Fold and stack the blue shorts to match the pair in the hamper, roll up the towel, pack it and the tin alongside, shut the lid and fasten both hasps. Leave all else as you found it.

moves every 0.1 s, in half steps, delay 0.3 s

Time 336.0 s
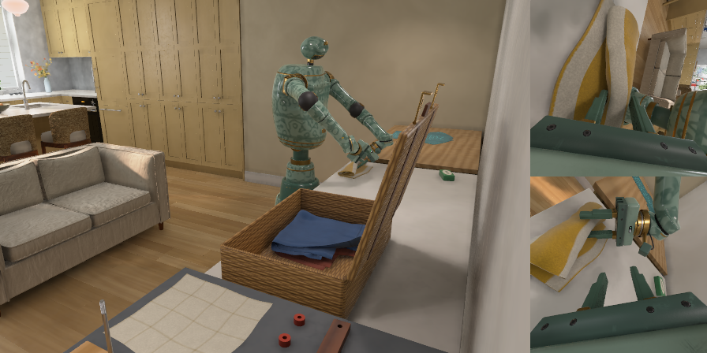C517 R631622740559548565557418509041e547544700 L622642775424565500439428533039e635573832

R529478511470490481503 L518480503496500492503
R526480512470490481500 L516480505495500489500
R521482512468490482503 L514480505496502485500
R519484514469488485500 L514480508494502481500
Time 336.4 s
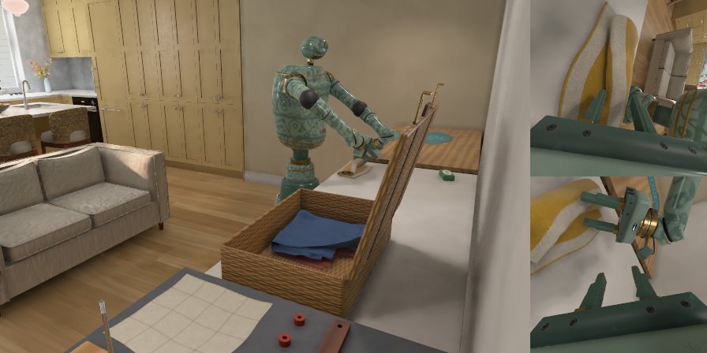C517 R638617742563552558542415531049e548542700 L626638774427568498436432535046e641572837

R517488515469488485500 L515480511494502481505
R511490515469486488500 L516478512494502481500
R507494517468486489506 L516476512494504481503
R504498518468486489500 L517476515492504480500
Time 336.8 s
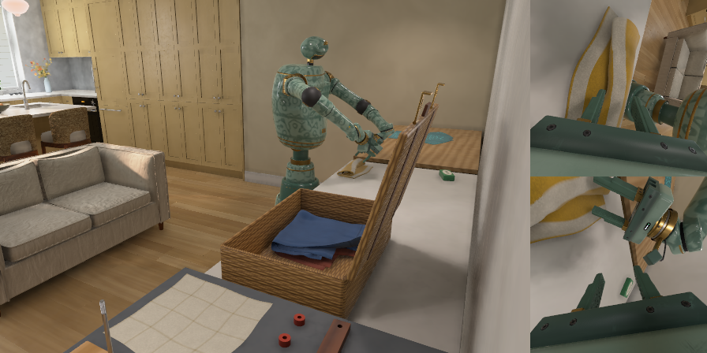C517 R642613744566556551528420552052e550539701 L629634776436576496428441538051e648570844

R500502520470486491500 L515478516494504481500
R496502519470484493500 L517476517495502479500
R493504520469482495505 L517478517495502479505
R492506521469482495500 L519478518494504478500
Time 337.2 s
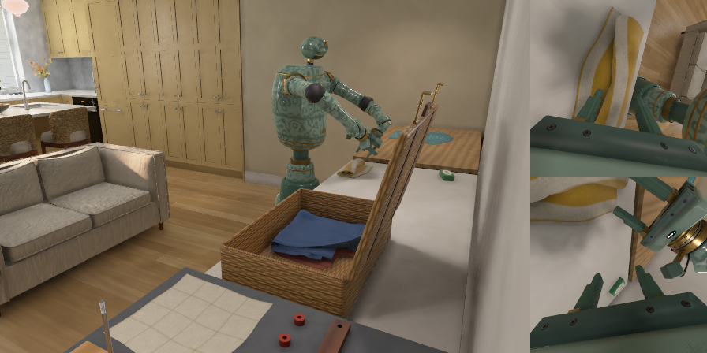C517 R644613748566561544515432572058e554535701 L633629779448585493421455542054e654567852

R489506522470482498503 L518482520494504481500
R488506521470480498500 L518482520496500482500
R486504519470480498503 L515484521499494484504
R484506518471480499500e532472518 L514484522500492483500
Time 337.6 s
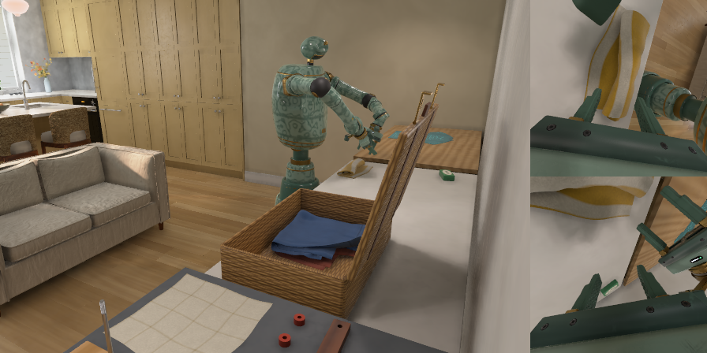C517 R642614752564567538502449586066e561529703 L637625782461592491416469545059e659562858

R483506517471478499503e521482512 L515484523501492486500e516474522
R478506516472478502500e515490511 L515486523501492486500
R478506516472478502500e516488509 L517486525501490486504
R477506518472476502500e514488508 L514486525501490486500
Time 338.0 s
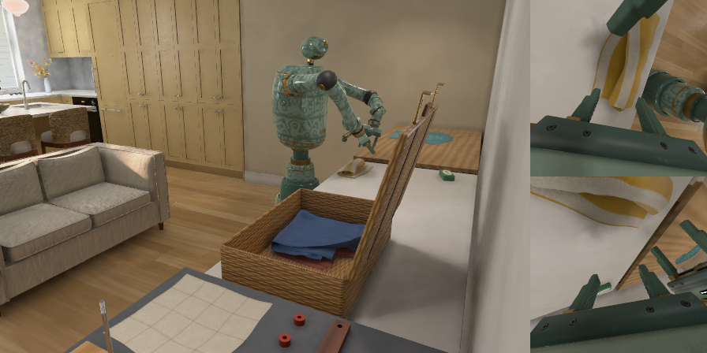C517 R640615756560573532488469594072e568521707 L640622787473596488411480542063e663559864

R474508516473474503505e516492512 L517490527502490487500
R478500516474474501500e511484508 L520484524502492487500
R474504516475476504500e516494512 L514488528502492487504
R472504514475476504500e515494511 L514490528499492487500
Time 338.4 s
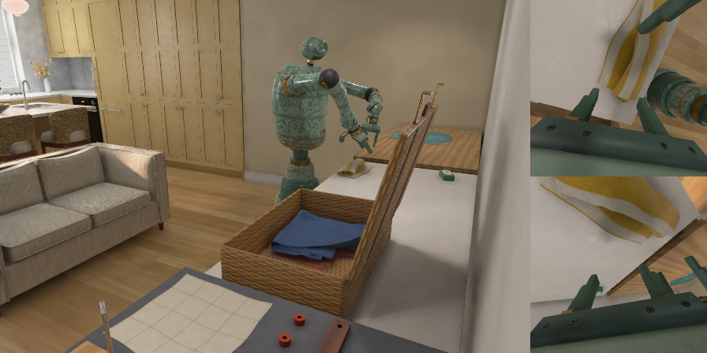C517 R635617759554580526471489595077e571520709 L643619792484598487407490535067e666554869

R476502512478474504505e513488509 L516488526499492487500
R473504513479474505500e511490508 L514490528501492488500
R472502512479476505500e511490508 L514490528501492488504
R472502512479476505500e513492509 L514490525501492488500
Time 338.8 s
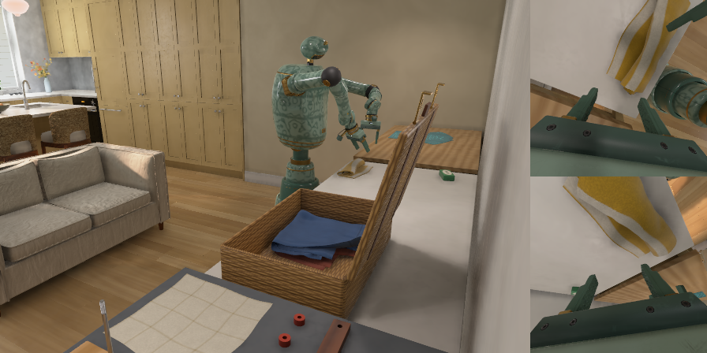C517 R629618762549585520454506589082e574517711 L647616798495599486404499529071e667550874

R472504512479476505503e515498511 L513492527501492488500
R474502508482476504500e513494509 L516492526501494488500
R474502508482476504500e511496508 L514492525500494490500
R474502508484476505500e513498507 L511494525501494491500
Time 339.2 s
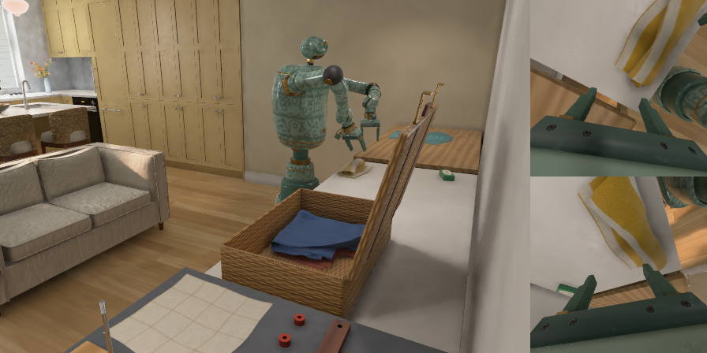C517 R623619764543589515438517577085e576516713 L650615803504599487403507523075e668547878

R476502510485478507504e513498507 L510494524501494491504
R478500506486480505500e511494513 L511494523501494491500
R478502506486480505500e510494507 L511496523500494493500
R478500506488482503500e507498507 L509496521500496493500
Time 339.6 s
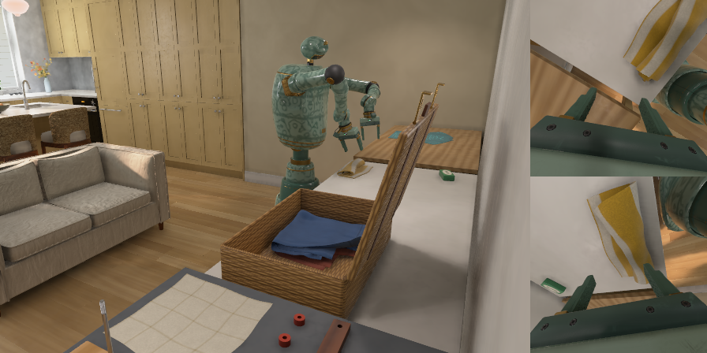C517 R618619766538592511425523562089e578515715 L653613809512599488403514519075e669545882

R481500506490484503500e509498509 L509496519500496493500
R488500503493490503500e506494505 L505498511
R494500501
hold
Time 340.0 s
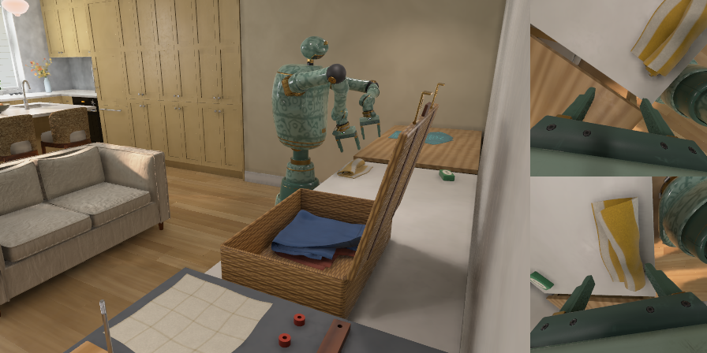C517 R614619767534594507417526549089e580514716 L655612813518598488403520515079e669544886

hold
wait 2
R504508505
R508518513499500502500e512526501
R510526517498500503500e516542505
